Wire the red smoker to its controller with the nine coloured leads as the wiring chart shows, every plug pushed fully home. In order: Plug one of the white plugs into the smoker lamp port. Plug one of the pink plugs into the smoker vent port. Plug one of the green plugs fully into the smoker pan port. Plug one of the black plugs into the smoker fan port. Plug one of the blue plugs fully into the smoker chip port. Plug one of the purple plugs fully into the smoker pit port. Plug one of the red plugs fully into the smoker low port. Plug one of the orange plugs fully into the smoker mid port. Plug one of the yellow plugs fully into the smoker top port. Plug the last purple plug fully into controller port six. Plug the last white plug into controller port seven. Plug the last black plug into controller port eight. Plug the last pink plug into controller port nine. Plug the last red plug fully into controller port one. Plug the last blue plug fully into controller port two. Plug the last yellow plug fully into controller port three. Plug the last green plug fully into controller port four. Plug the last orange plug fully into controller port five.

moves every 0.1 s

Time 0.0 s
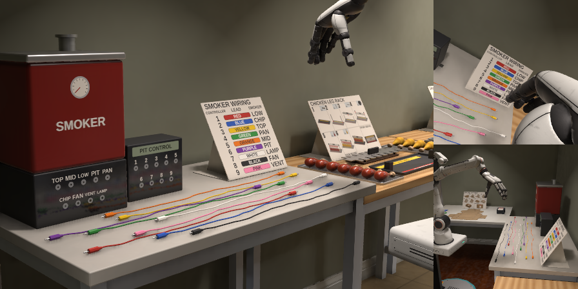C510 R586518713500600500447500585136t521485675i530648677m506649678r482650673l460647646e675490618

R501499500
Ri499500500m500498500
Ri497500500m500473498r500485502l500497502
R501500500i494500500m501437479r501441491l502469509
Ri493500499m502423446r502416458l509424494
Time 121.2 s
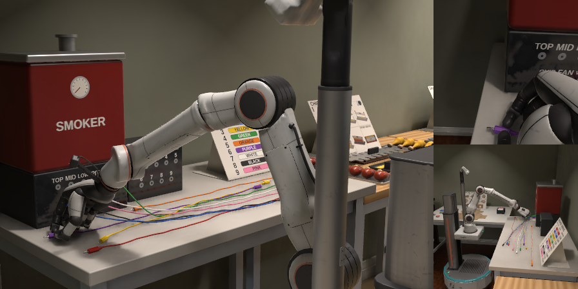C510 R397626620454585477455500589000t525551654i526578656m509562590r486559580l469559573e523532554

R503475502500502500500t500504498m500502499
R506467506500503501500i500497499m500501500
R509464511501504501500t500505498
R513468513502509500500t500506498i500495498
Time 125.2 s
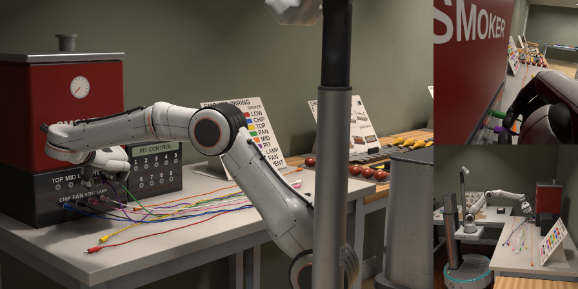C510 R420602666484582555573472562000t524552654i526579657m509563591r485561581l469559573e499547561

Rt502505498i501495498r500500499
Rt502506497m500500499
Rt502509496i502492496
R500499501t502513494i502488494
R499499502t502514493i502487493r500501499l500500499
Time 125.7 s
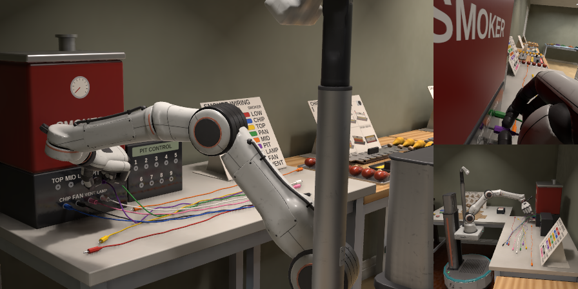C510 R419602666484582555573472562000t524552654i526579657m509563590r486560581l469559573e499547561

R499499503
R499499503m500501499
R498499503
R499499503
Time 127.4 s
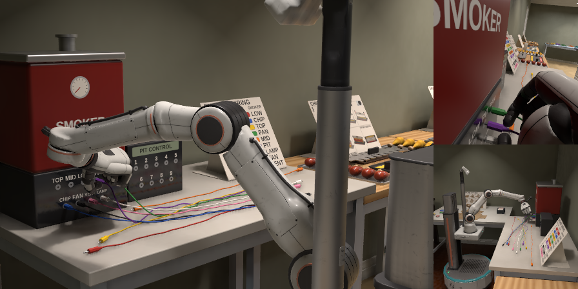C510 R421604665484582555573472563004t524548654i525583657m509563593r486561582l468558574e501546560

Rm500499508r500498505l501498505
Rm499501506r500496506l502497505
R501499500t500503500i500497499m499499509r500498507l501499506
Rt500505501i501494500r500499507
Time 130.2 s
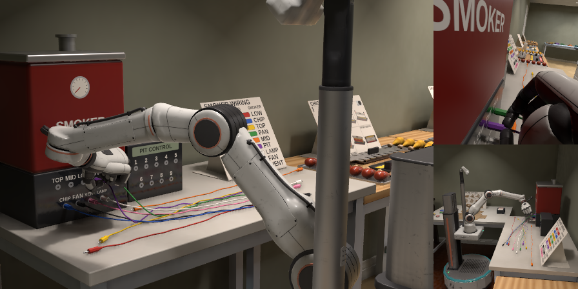C510 R420604666484582555573472562000t523556654i526576655m509564589r486561580l469559572e499548561

hold
R499499501t505519489i504482489m500500501r500500501l500500501
R500499500t504509495i502492495m500500503r500499502l501499502
R500499500t502496500i500505500m500498509r500497509l501497506
R500498499t502492501i499509501m499498514r500498507l501497510
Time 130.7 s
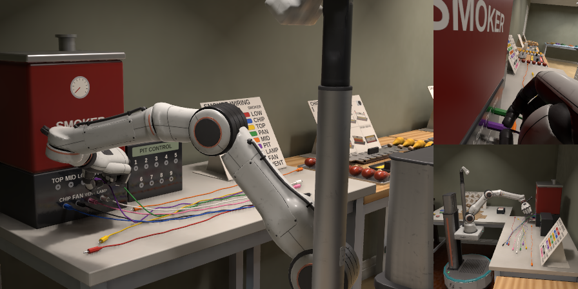C510 R420604666484582555573472562000t524555653i527578655m509563593r486559583l469558575e500547561

R501495498t501491501i498510501r500499505
R504492494i498507501m500500507r500500503l501499505
R508485488t499498500i499502500m500500503r500500503l501500502
R512479482i500499500r500500503l501500502
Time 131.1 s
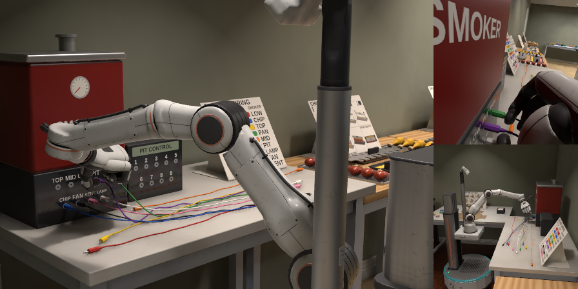C510 R421601663484582555573472563007t524546654i525588656m509562605r486558590l470556583e502545559

R520479474500498500500t500501500r500500503
R525485467499494500500
R521494464497487500500r500499502
R513504466495480500500
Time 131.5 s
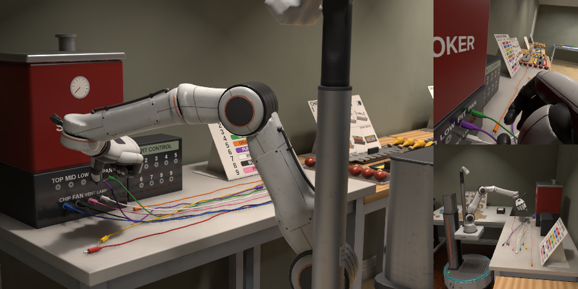C510 R429595649478583552565473571005t524547654i525587656m509561605r486558593l470556585e517534549

R508509468494477500500
R506508469494476500500
R506508468494475500500
R506508468493475501500
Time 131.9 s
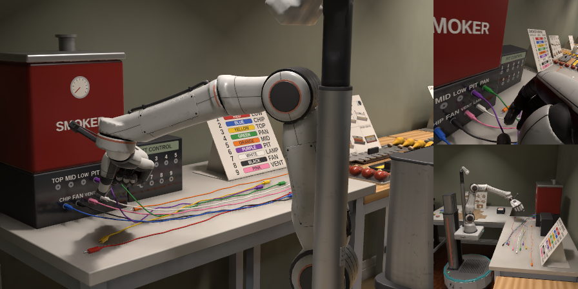C510 R430599635463586535536479591005t524547654i525587656m509561605r486557593l470556585e537527540

R506508470493475501500
R506508471494476500500
R505508470494476500500
R505508471494476501500
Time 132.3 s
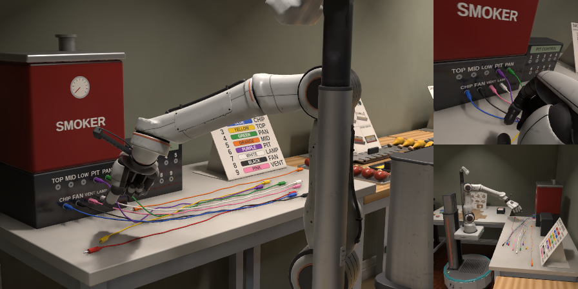C510 R431604620454588511500487599005t524547654i525587656m509561605r486557593l470556585e553525533

R504506477495480501500
R503505482496483501500
R502504484497485500500
R501504485497486500500
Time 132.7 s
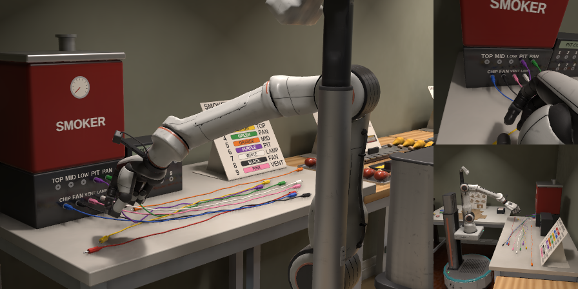C510 R432607609452588494473492596005t524547654i525587656m509561605r486557593l470556585e559525529

R501504486497487500500
R502504487497488501500
R501504486497488501500
R500506486497487500500
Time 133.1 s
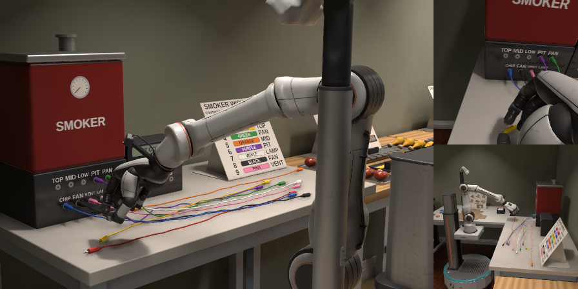C510 R433609602454587482456495590005t524547654i525587656m509561605r486557593l470556585e560526528

R499509486496486500500
R498511486496486500500
R496513488497487501500
R492519496497491501500
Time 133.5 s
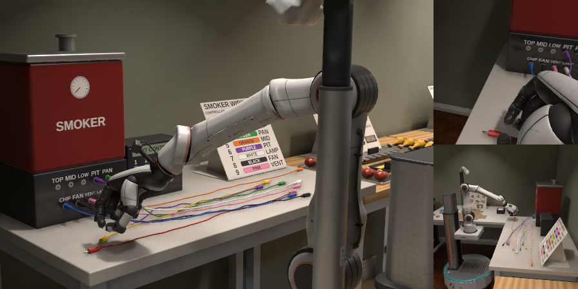C510 R432614595459586470439499579005t524547654i525587656m509561605r486557593l470556585e556525530

R490523503498495501500
R492518504
R496510503
hold
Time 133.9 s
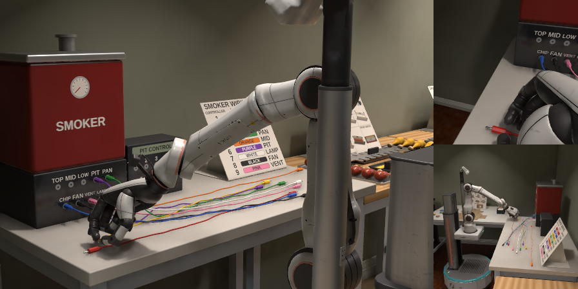C510 R429622596460585467435500576005t524547654i525587656m509561605r486557593l470556585e550525536

R500500501
hold
hold
R499501500500499500500
R497502500500498500500
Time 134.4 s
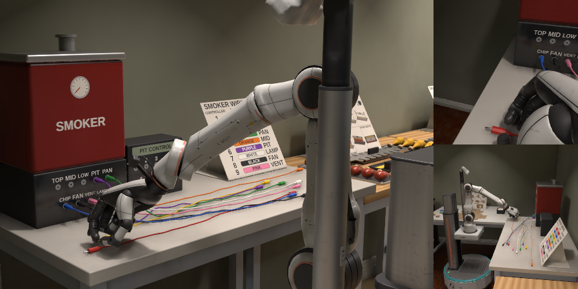C510 R428623596460585466435499576005t524547654i525587656m509561605r486557593l470556585e549525536

R495505501500497500500
R493508502500497500500
R494509502500497500500
R497508501
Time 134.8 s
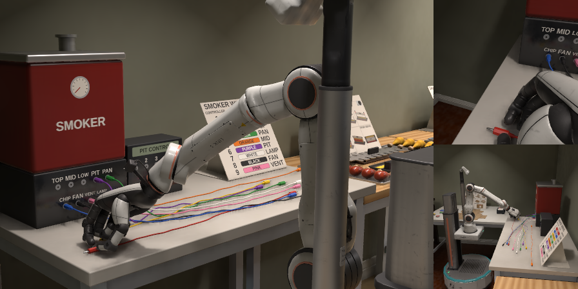C510 R426626597462586465431500573005t524547654i525587656m509561605r486557593l470556585e545526540

R499506500
R500505500r500500501
R500502500
Rt500501500i500499500
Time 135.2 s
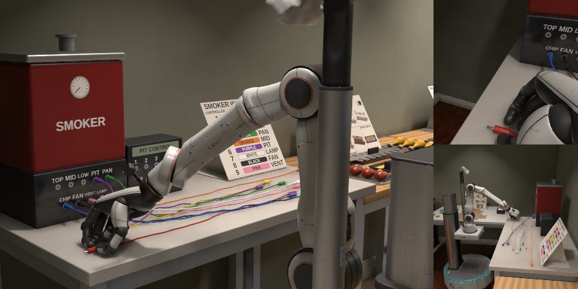C510 R425628597462586465431499572005t525547654i525586656m509561605r486557594l470556585e544526541

Rt500503499i501497499m500500497r500501497l500500497
Rt500505498i501496498m500500495r500500496l501500496
Rt500504499r500500496
Rt499500501i499499501m500500503r500500503l500500502
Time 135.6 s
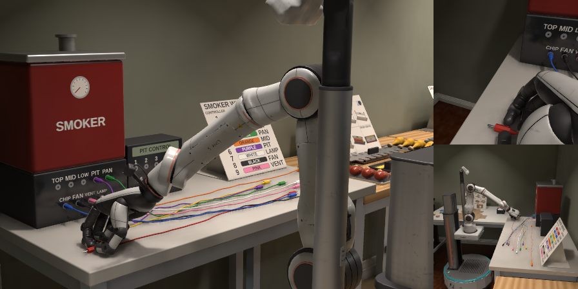C510 R425628597462586465431499572000t526551652i526583655m509561601r486557590l470556581e544526541

Rt499501502i500498502
hold
Rt499498501i500496501
Rt499500500i499499500
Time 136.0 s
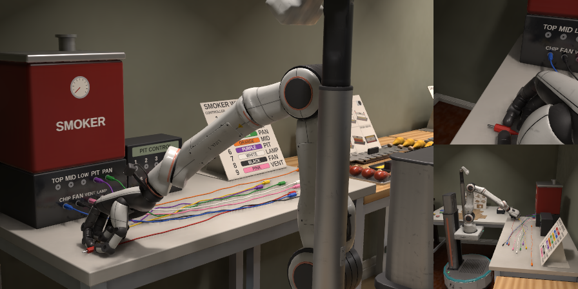C510 R425628597462586465431499573000t525551654i526581657m509561605r486557594l470556584e544526541

R501500499t499503499i500497498m500501498r500500497l501500498
Rt500507497i501495497m500500495r500500496l501500496
Rt500507497i501494497r500500496
Rt500508497i501494497m500500495r500500496l501501496
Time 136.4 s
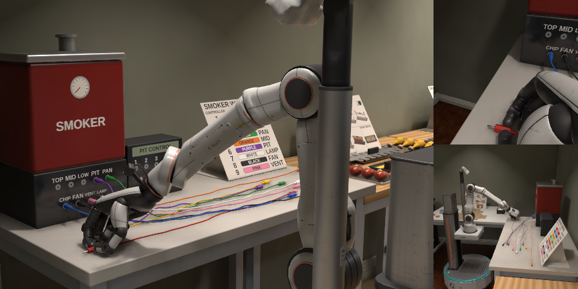C510 R425628597462586465431499573000t525552653i526580656m509562601r486557590l470556581e544526541

Rt501506498i501495498m500500496r500500496l501501496
Rt501507498i501494498m500500496r500500496
Ri501494497m500500496r499501496l500501497
Ri501493497m500500496r499501496l500501497
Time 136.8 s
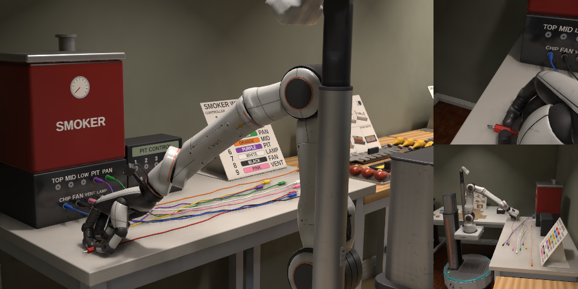C510 R425628597462586465431499573000t525553654i526580656m509562595r486557585l470557577e544526541

R501499500t500508497m500500496r499501496l500501497
R501496500m500501496r500501497l500501497
R500491500t500506498i501494498r500501497
R500483502500501500500t501504499i501496499m500502498r500502498l500501498
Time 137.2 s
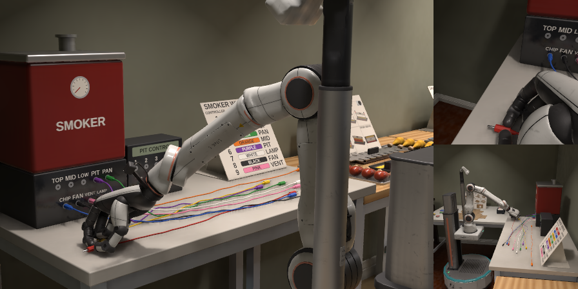C510 R425626597462586465431500573000t524553654i526580656m509563590r486558581l469559573e544526540

R500474505500502500500t501503499i501497499l500501500
R499466510500503501500m500501500r499502500l500500501
R499463514501506501500t501505498i501496498
R500470517502510500500t501505497i501495497r500501499l501500500
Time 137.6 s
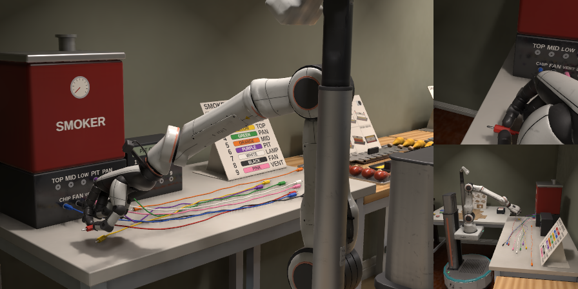C510 R424613601459585467436499577000t525553655i526580657m509564590r485560580l469559573e548525537

R501481516503513500500t501506497i501494497m500500499r500501499
R500487516503515500500t501507496i501493496
R500491514503515500500t501508496
R500494512503513500500i501492496
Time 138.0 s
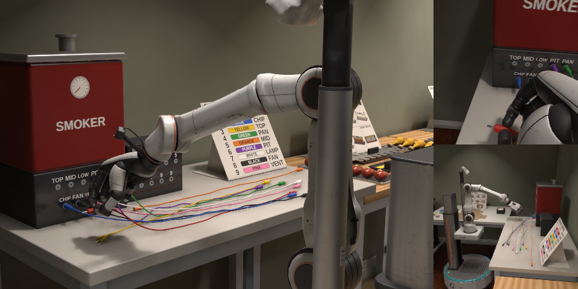C510 R424607609454586479453496588000t525553654i526580656m509564589r486561580l469560573e551525535

R500496511503512500500
R500496511503512499500
R499497511503512499500
R499497512504513500500
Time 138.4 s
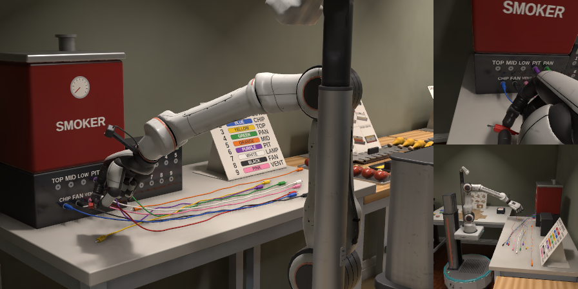C510 R424605614452587491470493595000t525553654i526580656m509564589r486561580l469560573e551525535

R500497512504514500500
R500496513503515499500
R499496517504518499500
R498495522505523499500
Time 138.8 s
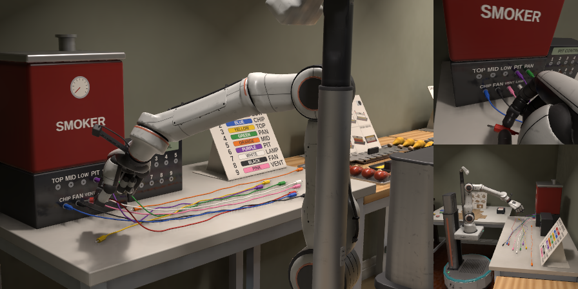C510 R424603622452587507493489599000t525553654i526580656m509564589r486561580l469560573e547525536

R498494524506525500500
R498494524506526500500
R497495524506526499500
R496496524506526499500
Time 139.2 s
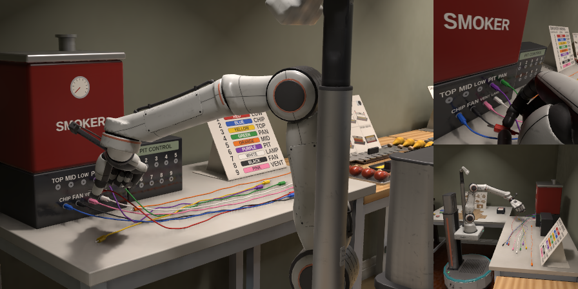C510 R423600634459586531531481593000t525553654i526580656m509564589r486561580l469560573e535527542

R497496525505526499500
R497496524505525499500
R496497524505524499500
R495501522505521499500
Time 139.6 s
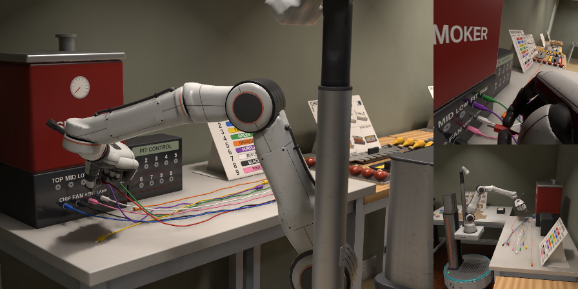C510 R423598645475583549562475574000t525553654i526580656m509564589r486561580l469560573e515534549

R493508520503515499500
R490514517502508499500
R492513512
R496508507501501500500
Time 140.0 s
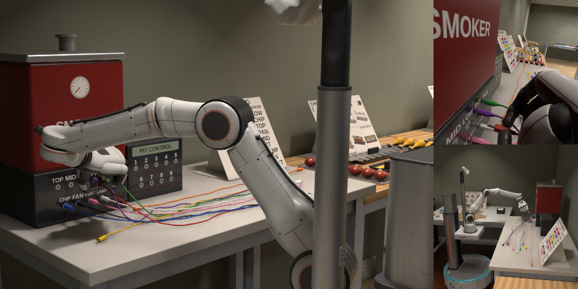C510 R419602653484582555572472563000t525553654i526580656m509564589r486561580l469560573e502543555

R499502503
Rt501506497i500495498r500501499l500500499
Rt501504498i500498499
Rm500500501r499500500l500499500
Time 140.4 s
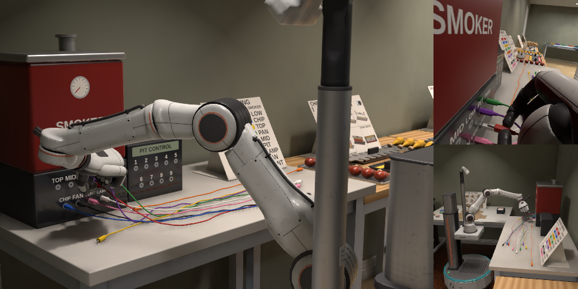C510 R418603654484582555573472563000t525553654i526580657m509564589r486561579l469560572e501544555

R501500500m500500502r500499501l501499501
R499500501t501504499i501496499l501499502
R496499503499499500500
R493499505499499499500
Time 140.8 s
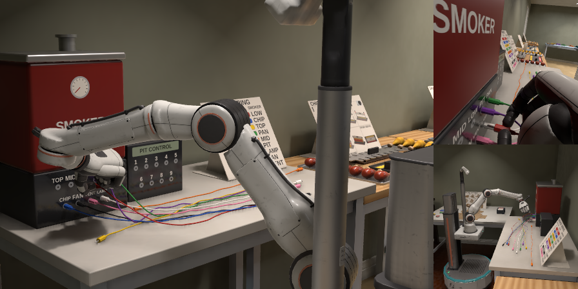C510 R417603654484582555572472563000t525553654i526581657m509564591r486560581l469558573e501545556

R490499507499499498500
R491499507
R495499506i500496497
R498499504t501505498i501495497l501500500
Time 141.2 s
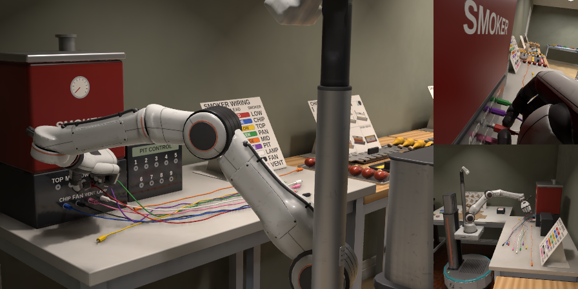C510 R413603657485583554571471564000t525553655i526580657m509564591r486560581l469558574e497549558

R498498503t500504498i500496498
R498499502
R499499502
Rr499500500
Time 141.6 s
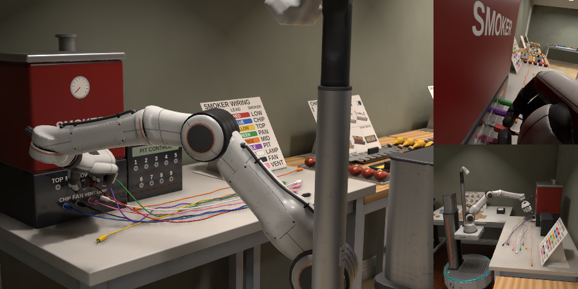C510 R412603659485583554571472564000t525553654i526580657m509564591r486560581l469558573e495550559

hold
hold
R500499501t501505498i501494497
R499500502m500500499r500501499l500501500
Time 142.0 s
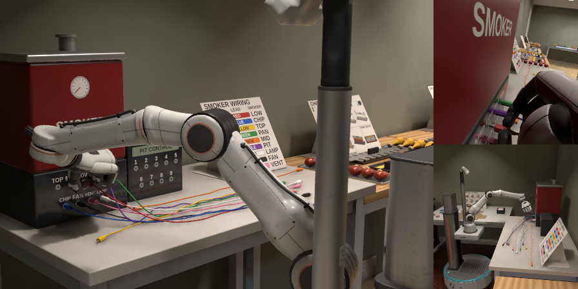C510 R412603659485583554571472564000t525553654i526580657m509564591r485560581l469558573e495550559

R499500503t501506497i501493496l500501499
R499499503t502508496i502492496
R498499503t502509496i501491496m500500499
R498499503t503511495i502490495
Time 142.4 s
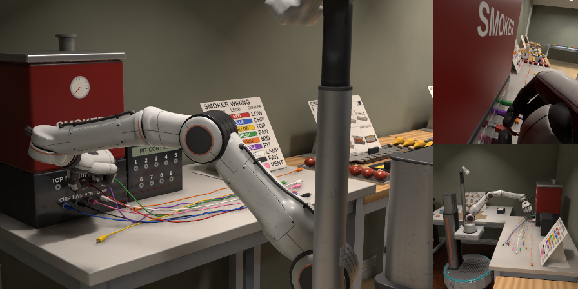C510 R411603660484583554571472564000t524553654i526580657m509564590r485561580l469559573e494551559

Rt503512494i502489494r500500499
Rt503513494i502488494
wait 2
Rt501507497i501494497
R501499500t500499500i500499500
Ri500501500
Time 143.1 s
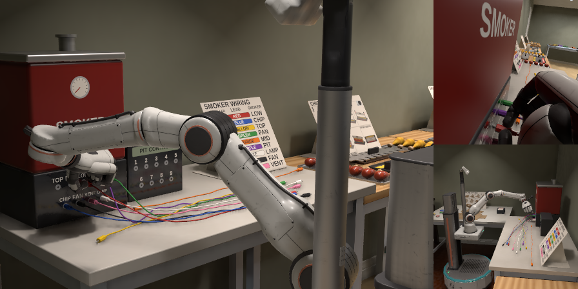C510 R411603660484583554571472564000t524553654i526580657m509564589r486561579l469559572e494551559

R502500499t500498500i500502500
R504501496t501498500i500503500
R507501494t500497500
R507501494t500498500
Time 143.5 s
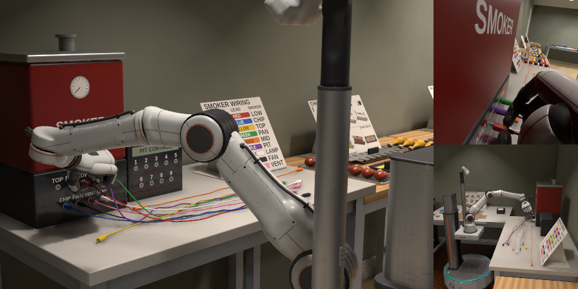C510 R412603658484583554571471564001t524551654i526583657m509564589r486561579l469559572e496550559

R506502495t500499500
R504501497
hold
Rm500499502r500499501l500499501
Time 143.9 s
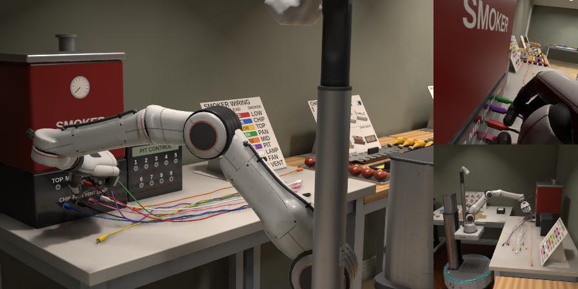C510 R413604657484583554571471564002t524550654i526583657m509564589r486561579l469559572e497548558

Rm500499508r500500505l501497504
Rt500503500i500497500m499498516r500497514l502496512
Rt500505500i500495500
Ri500495500
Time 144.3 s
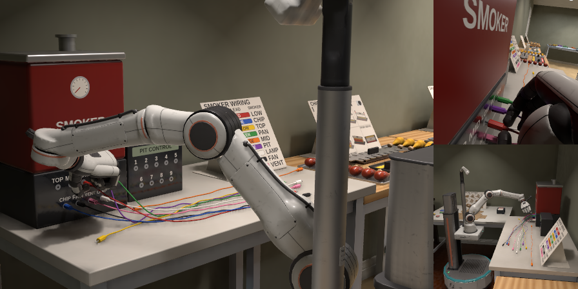C510 R413604657485583554571471564000t524552654i526582657m509561603r486558592l470555583e497548558

Rt500504500i500500499
Rt500503500
Rt500501499i501495498
Rt501506496i502489495m500500496r500500496l500501497
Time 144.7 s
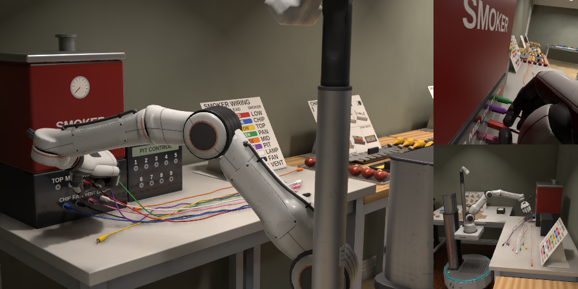C510 R413604657485583554571472564000t524556654i526581657m509562605r486558594l470555584e497548558

Rt501508495i502487494l501500496
Ri502489495m500500495r500500496l501501496
Rt501510495m500500495r500500496l501501496
Ri502489495r500501496
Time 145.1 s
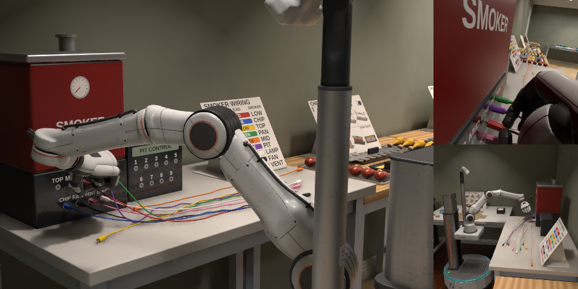C510 R413604657485583554571472564000t525555654i526578656m509562599r486558589l470556580e497548558

R501499500t501513494i502487493m500500496r500501496l501501497
Rt502515492i503484491m500500496r500501496l500501497
Rt503519490i504481489m500500496r500501496l500501497
R501499501t503520489i504480488m500500496r500501496l500501497
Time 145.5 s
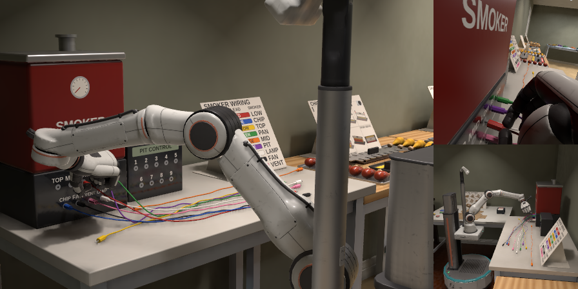C510 R414604657485583554571472564000t525555654i526578656m509562594r486559583l470558575e497548558

R500498503t503522487i505478486m500501496r500501497l500501497
R498499504r499501497
R497499504t504523487m500502498r499502498l500501499
R496499504
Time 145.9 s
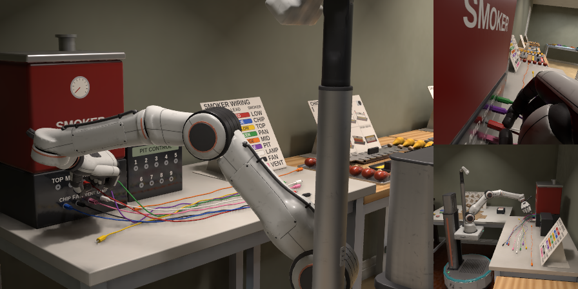C510 R413604657485583554572472564000t524556654i526577656m509563590r486560580l469559573e496549558

R496499505
R496499505
R496500506
R495500506
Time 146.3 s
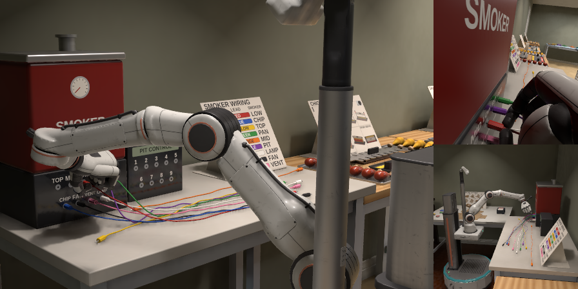C510 R413604658484583554572472564000t523556654i526578656m509564589r486561580l469559572e496550559

R494499506
hold
hold
R498499501t505522487i505478487
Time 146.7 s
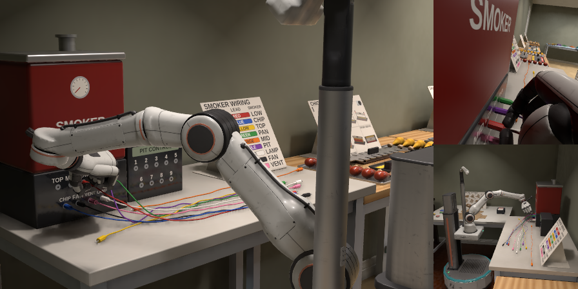C510 R413604659485583554572472564000t523556654i526577656m509564589r486561580l469559572e495550559

R500499500t504515491i503485491m500500503r500499502l501499502
Rt502502497i501498497m500497506r500499505l502497505
R500499499t501492500i499508500m500498509r500497512l501498507
R501496497t501491501i499509501m500499507l500498505
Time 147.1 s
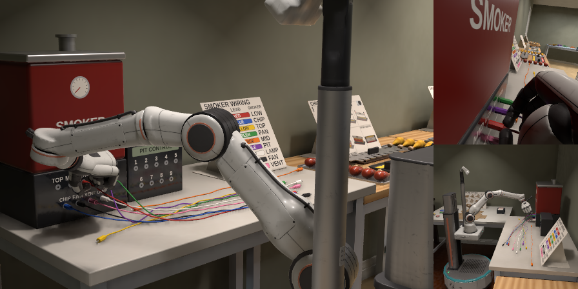C510 R412604659484583554571472564000t524554653i526580655m509561595r486559586l470557577e496550559

R503492494t500491502i498509502m500500505l500499503
R507485489t500496501i499503501m500500503r500500503l500500502
R511479484t500499500m500500503r500500502l501500502
R521479479499498500500t500501500m500500503l501500502
